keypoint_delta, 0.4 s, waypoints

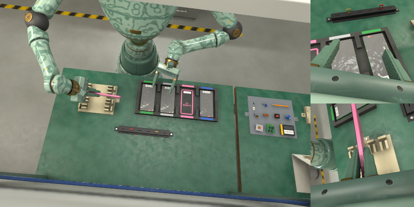R -205 971 402, 64 76 14, -11 28 -95, 8. L 114 1014 462, -29 57 -77, -89 14 44, 84. Base. Camera 1131, 7 94 35, 100 -8 0

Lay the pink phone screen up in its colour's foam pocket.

R570509498486495537486500557 L492489513469491528451462481 B500500500
